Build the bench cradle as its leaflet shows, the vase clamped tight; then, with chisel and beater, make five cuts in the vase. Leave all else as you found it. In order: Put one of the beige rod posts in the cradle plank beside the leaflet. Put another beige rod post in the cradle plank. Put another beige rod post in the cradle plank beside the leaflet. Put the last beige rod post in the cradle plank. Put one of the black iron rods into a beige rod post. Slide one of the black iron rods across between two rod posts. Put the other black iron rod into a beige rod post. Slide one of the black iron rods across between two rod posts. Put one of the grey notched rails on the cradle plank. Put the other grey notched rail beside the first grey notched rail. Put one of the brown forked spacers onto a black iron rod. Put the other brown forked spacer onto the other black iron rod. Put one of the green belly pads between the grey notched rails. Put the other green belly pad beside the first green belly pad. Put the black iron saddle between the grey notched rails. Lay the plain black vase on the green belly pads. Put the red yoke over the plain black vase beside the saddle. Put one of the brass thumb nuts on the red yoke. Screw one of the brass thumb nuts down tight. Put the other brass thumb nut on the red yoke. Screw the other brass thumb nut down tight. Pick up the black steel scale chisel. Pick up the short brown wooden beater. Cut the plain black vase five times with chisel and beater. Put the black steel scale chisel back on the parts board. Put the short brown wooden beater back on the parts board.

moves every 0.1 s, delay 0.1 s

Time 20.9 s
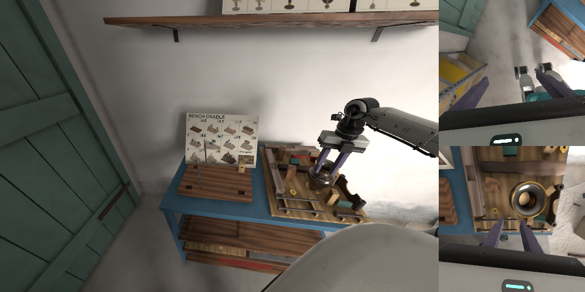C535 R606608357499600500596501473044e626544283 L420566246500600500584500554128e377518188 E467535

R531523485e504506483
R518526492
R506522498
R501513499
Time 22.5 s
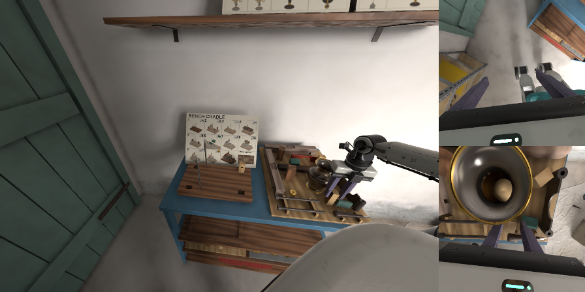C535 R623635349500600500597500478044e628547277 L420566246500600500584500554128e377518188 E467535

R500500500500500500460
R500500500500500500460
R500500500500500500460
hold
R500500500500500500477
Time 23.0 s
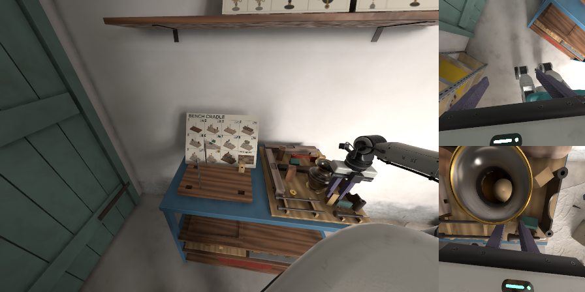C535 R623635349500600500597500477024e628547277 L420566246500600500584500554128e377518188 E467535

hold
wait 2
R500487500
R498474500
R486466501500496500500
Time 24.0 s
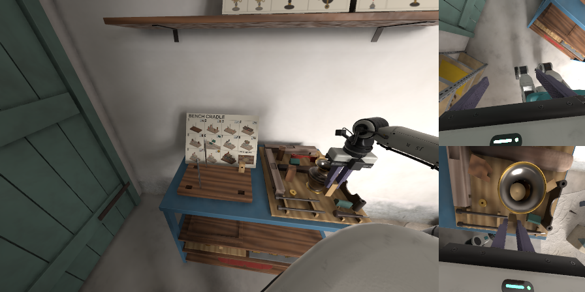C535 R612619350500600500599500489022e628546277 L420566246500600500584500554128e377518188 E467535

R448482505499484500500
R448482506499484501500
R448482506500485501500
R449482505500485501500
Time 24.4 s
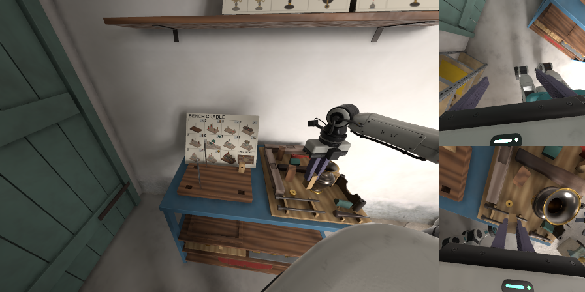C535 R589610352501600500599500513022e625543287 L420566246500600500584500554128e377518188 E467535

R449482505500484500500
R449482506500484500500
R449482506500485501500
R449482505500485501500
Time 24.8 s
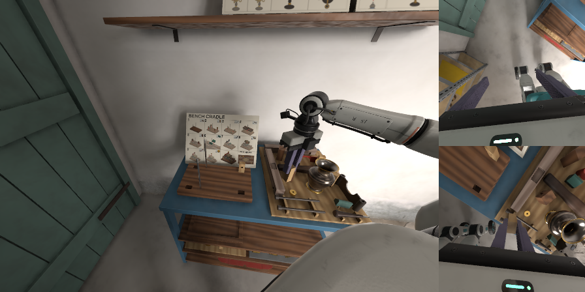C535 R566602355501600500593499537022e617540301 L420566246500600500584500554128e377518188 E467535

R449481505500485500500
R448481506500485500500e467484531
R449482506500484501500e465483529
R449481506500484501500
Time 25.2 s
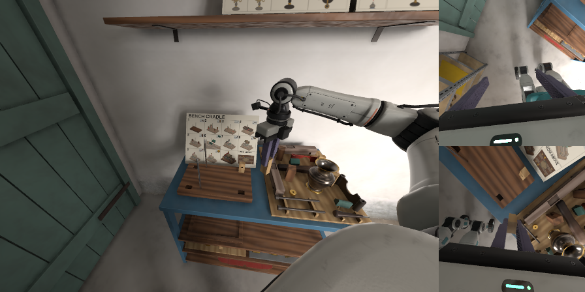C535 R546595357501600500584500555022e604535316 L420566246500600500584500554128e377518188 E467535

R449482505500485500500
R449482505501485500500
R449482505501484501500
R449482506500484501500
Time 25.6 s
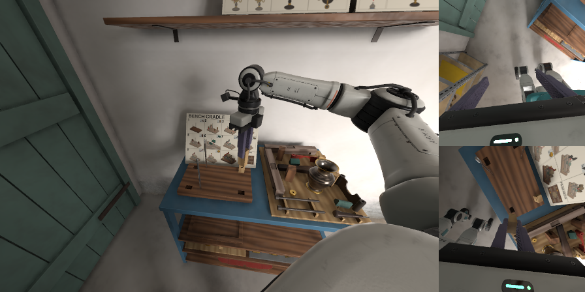C535 R523587360501600500568500573022e586530327 L420566246500600500584500554128e377518188 E467535

R449482506500485500500
R448482506501485500500
R449481505501485501500e450486504
R449481505501485501500e450486499
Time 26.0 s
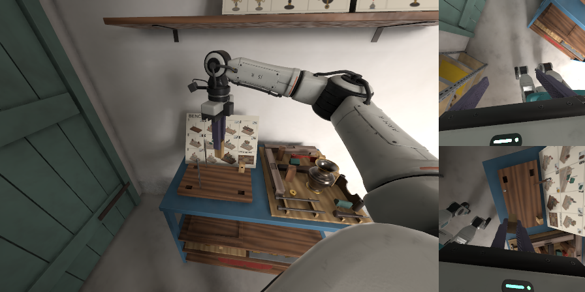C535 R500579362501600499549500587022e564524333 L420566246500600500584500554128e377518188 E467535

R449484506501484501500
R449494506501484501500
R452506506501486500500
R465527505501490500500
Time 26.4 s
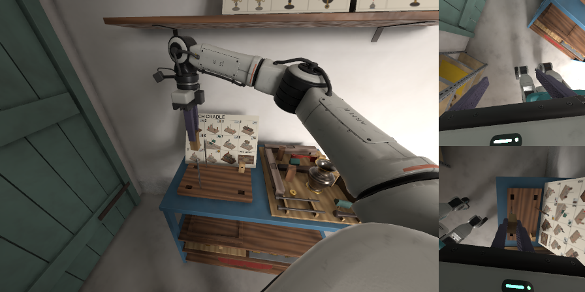C535 R474571365500600499523501597022e539520332 L420566246500600500584500554128e377518188 E467535

R481545503501494501500
R493554502
R499556502
R500556501
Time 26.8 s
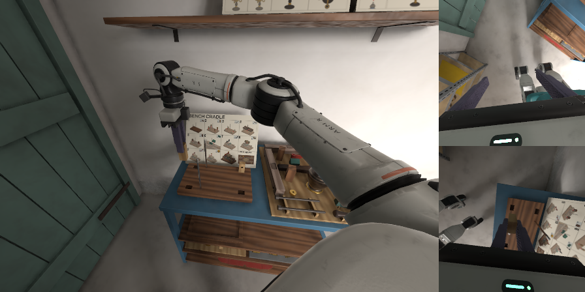C535 R464588366500600500513500599022e529528331 L420566246500600500584500554128e377518188 E467535

R501555500500500500500
R501553500
R500549500
R500539500
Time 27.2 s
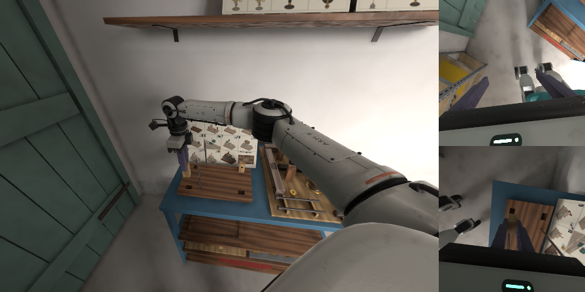C535 R464613367500600500513500599022e530540332 L420566246500600500584500554128e377518188 E467535

R500527500
R500514500
hold
hold
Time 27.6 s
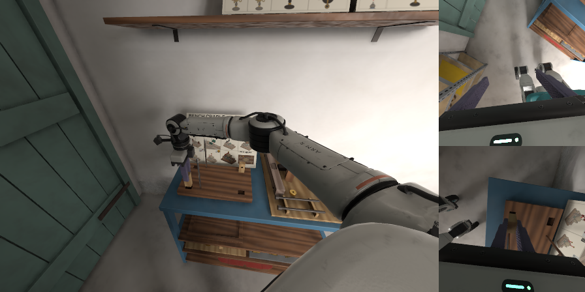C535 R464626366500600500513500599022e529546331 L420566246500600500584500554128e377518188 E467535

hold
hold
R499504501
R499509502499500500500
R499511501
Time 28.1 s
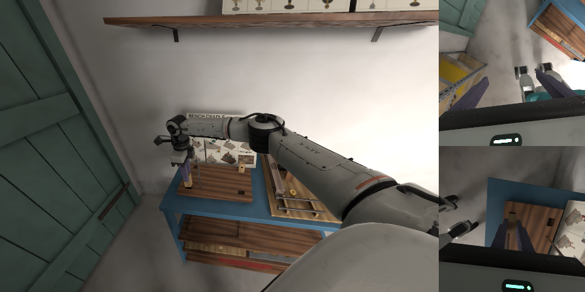C535 R464627367500600500513500599022e529547331 L420566246500600500584500554128e377518188 E467535

R499509500
R500509500
R500509500
R500510500
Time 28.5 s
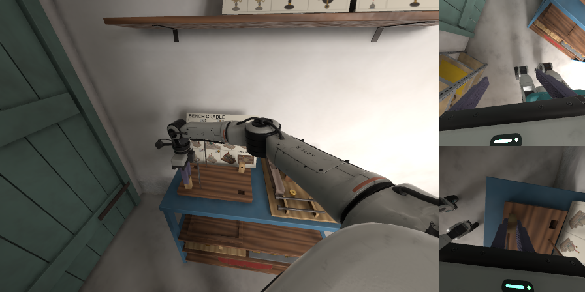C535 R464631367500600499513501599022e527549331 L420566246500600500584500554128e377518188 E467535

R500510500
R500506500
hold
hold
R500499500500500500515
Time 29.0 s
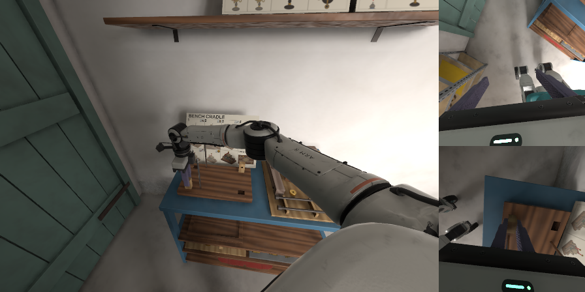C535 R464634367500600499513501599022e527551330 L420566247500600500584500554128e377518188 E467535

R500498501500500500511
hold
hold
hold
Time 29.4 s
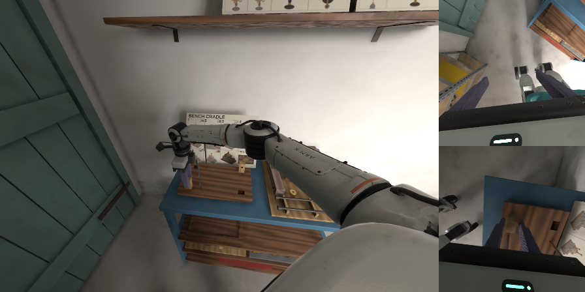C535 R464634367500600499513501599033e527551330 L420566246500600500584500554128e377518188 E467535

hold
hold
R500487499
R500473499
R500460500
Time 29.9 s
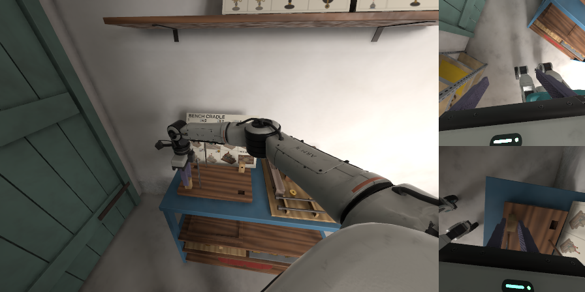C535 R464630367500600499512501599033e527550330 L420566246500600500584500554128e377518188 E467535

R500451500
R500446500
R502446500500501500505
R508448501500502500500
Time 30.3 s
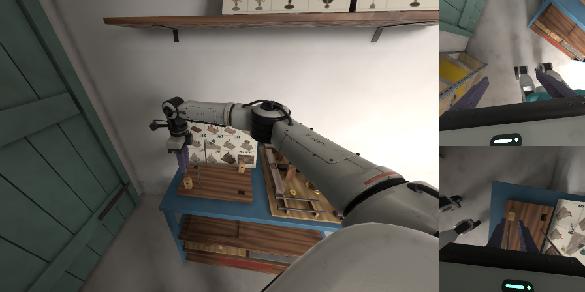C535 R464608367500600500513500599033e530539332 L420566246500600500584500554128e377518188 E467535

R516451504501504499510
R530464507502509499500e530478503
R544479510504513499514
R552493512504515499500
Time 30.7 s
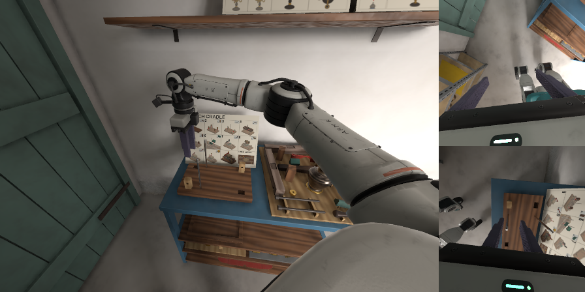C535 R471590369500600502520498598043e538529333 L420566246500600500584500554128e377518188 E467535

R554502512504515499500
R554506512504515499500
R554506512504515500503
R554506512505515500500
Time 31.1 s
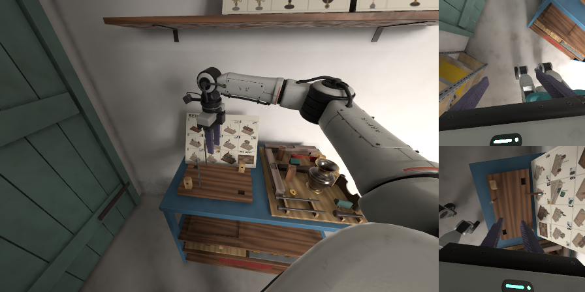C535 R495590374502600509542491590047e560528334 L420566246500600500584500554128e377518188 E467535

R554506513505515500500
R553505512505516500500
R553506512505516500500
R554506512505515500500
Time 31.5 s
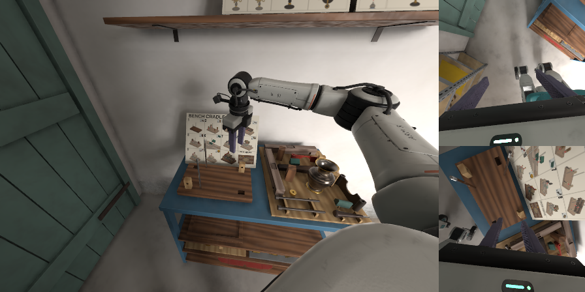C535 R522592380505598517565484574050e580530330 L420566246500600500584500554128e377518188 E467535

R554506512505515501503
R553506512505515502500
R554505512505515502500
R554505512506514501500
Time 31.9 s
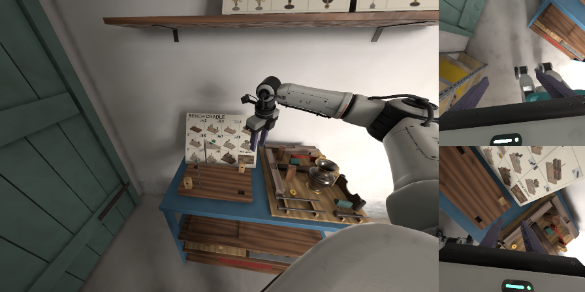C535 R543595384507597523579481558050e596534322 L420566246500600500584500554128e377518188 E467535

R553505513506514502503
R553505513506515502500
R554505512506515502500
R554505512506514503500
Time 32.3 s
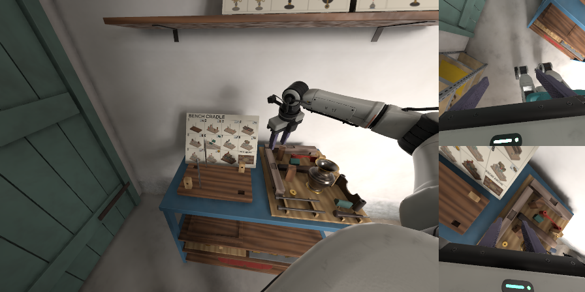C535 R567597390510595530590479537053e608538312 L420566246500600500584500554128e377518188 E467535

R554505512507514504500
R554506512507515504500
R553505512507515503500
R553505513507514504500
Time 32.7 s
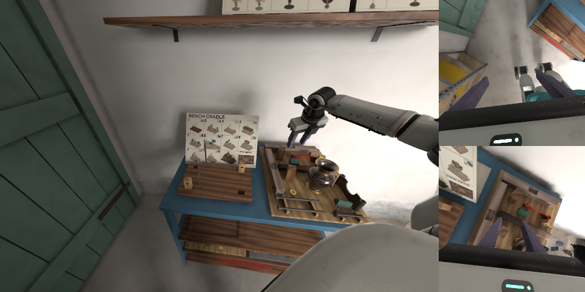C535 R594600396512592537598483511053e616540303 L420566246500600500584500554128e377518188 E467535

R553505513507513504500
R554505512507514504500e506505491 Le500500501
R554505512507514505500e504506493
R553505512507513505500
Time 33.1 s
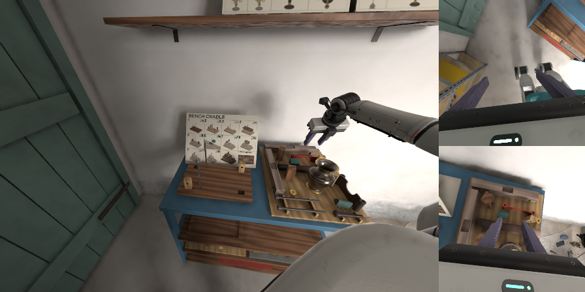C535 R618602401515589544599490488053e619541298 L420566246500600500584500554128e377518188 E467535

R552508511507513504500
R544519510506512504500
R535529508505509503500
R520529505503505501500
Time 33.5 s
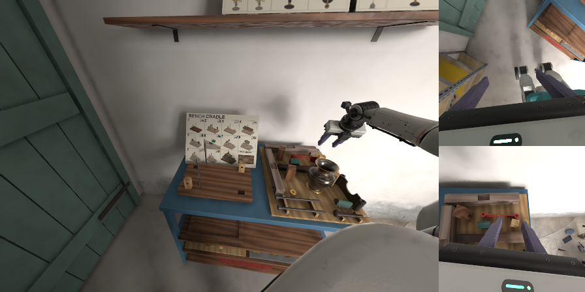C535 R640608405517586549595499469053e619542298 L420566246500600500584500554128e377518188 E467535

R507524502501502500500
R500514501
hold
hold
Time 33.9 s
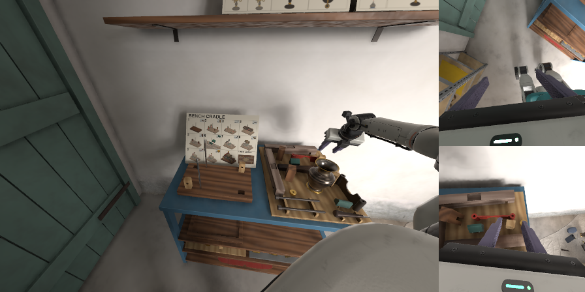C535 R643616406518585550594500466053e617542301 L420566246500600500584500554128e377518188 E467535

hold
R500511502
R501523503500500501500
R501528505
R502529506
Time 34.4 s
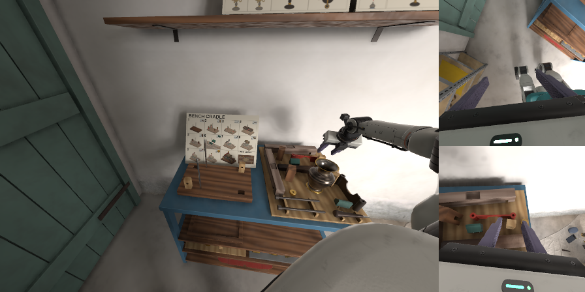C535 R643622407518585550594500466053e615542304 L420566246500600500584500554128e377518188 E467535

R502525507
R503520506
R501512503
hold
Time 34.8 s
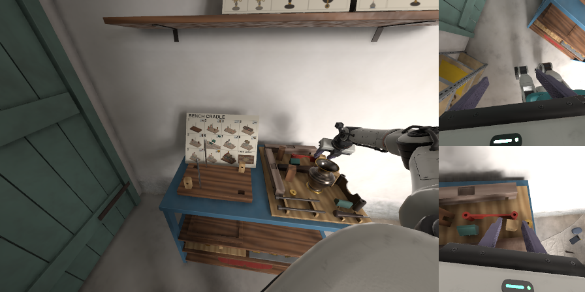C535 R644633410517585550594500466053e609545311 L420566246500600500584500554128e377518188 E467535

hold
R500500500500501500460
R500500500500501500460
R500500500500500500460
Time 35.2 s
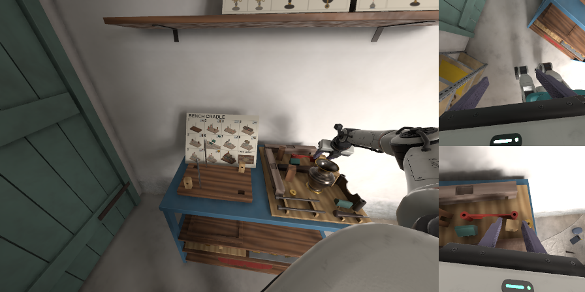C535 R644633410518585550594500466053e608546312 L420566246500600500584500554128e377518188 E467535

hold
R500500500500500500460
R500500500500500500490
R500500500500500500490
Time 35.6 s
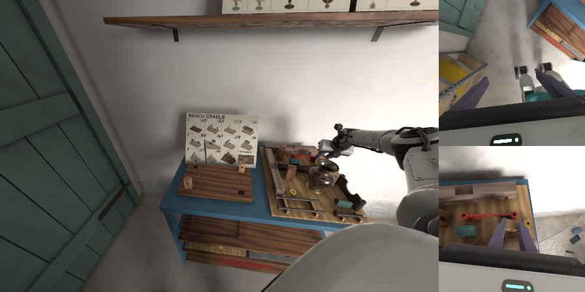C535 R645633410518585550594500465030e608546312 L420566246500600500584500554128e377518188 E467535

R500500500500500500490
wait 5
R499488500
R497475500
R488467498500499500500
R475466498
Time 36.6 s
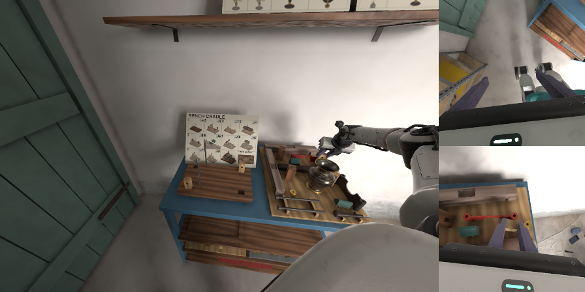C535 R644628410518585550594500465029e610544310 L420566246500600500584500554128e377518188 E467535

R463471499500499500500
R454479499500498500500
R450483498500498500500
R450484498500498500500
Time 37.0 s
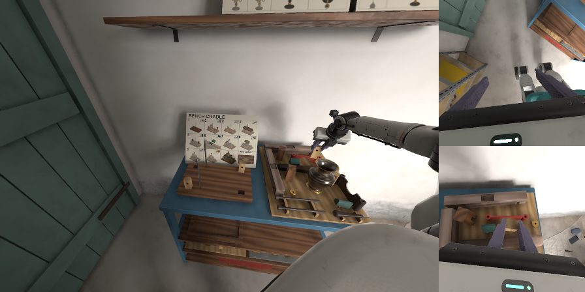C535 R628616409517585550595500468029e616542302 L420566246500600500584500554128e377518188 E467535

R450484498
R449484498500498501500
R449484498500497501500
R450484498
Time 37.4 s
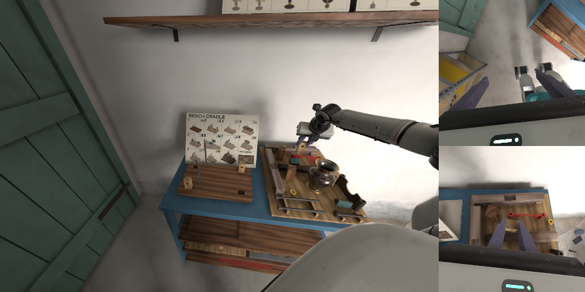C535 R606608408516584551595500470029e616541303 L420566246500600500584500554128e377518188 E467535

R450485498499498500500
R449484498
R449484498500498500500e484493517
R449484497500498500500e483490518 Le500499499
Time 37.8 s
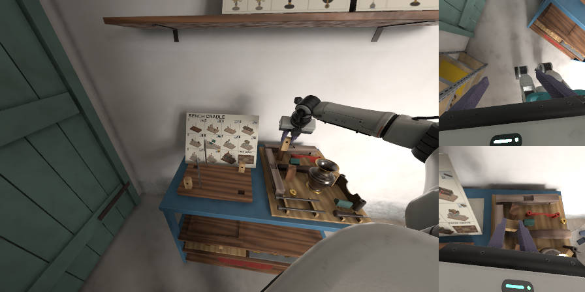C535 R584601408514585551596500473029e612539308 L420566246500600500584500554128e377518188 E467535

R450484497500498500500e481490518
R450483498500498500500
R450484498499498500500
R450484498500498500500
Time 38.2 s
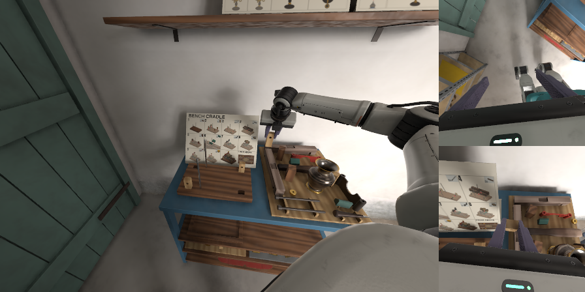C535 R561594407513585552597500476029e603535317 L420566246500600500584500554128e377518188 E467535

R450484498500498500500
R449484497500498500500
R449484498500498501500e467487516
R450484498500498500500
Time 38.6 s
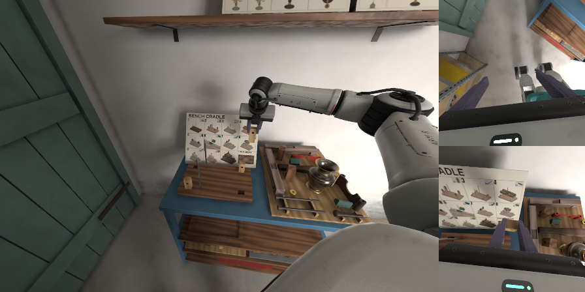C535 R538587406512585552598500478029e590531325 L420566246500600500584500554128e377518188 E467535

R450483498500497500500
R450483498
R450484498501498500500
R449484498501498500500
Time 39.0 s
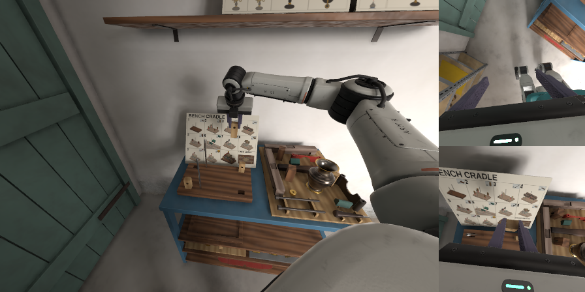C535 R516579405510585552598500481029e573526331 L420566246500600500584500554128e377518188 E467535

R450484497501498500500
R450484497500498500500
R449484498500498500500
R449487498501498500500
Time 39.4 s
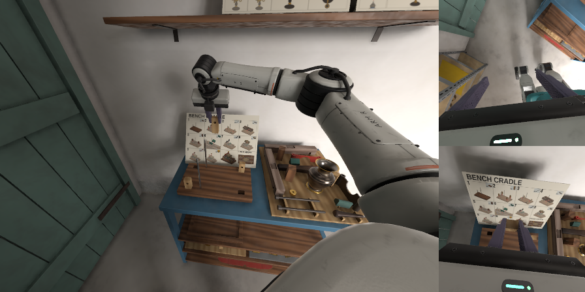C535 R493572404509585552599500484029e553522333 L420566246500600500584500554128e377518188 E467535

R452501498501498501500
R457516499501498501500
R471533500
R486546500501499500500
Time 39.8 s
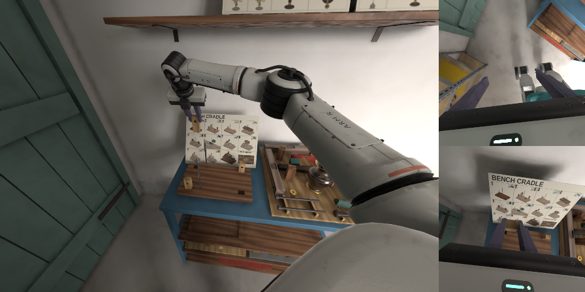C535 R472573403507585552599500487029e532523331 L420566246500600500584500554128e377518188 E467535

R496552501e499521504
R500553500e503519503
R500553500e501522502
R500552500e497526501
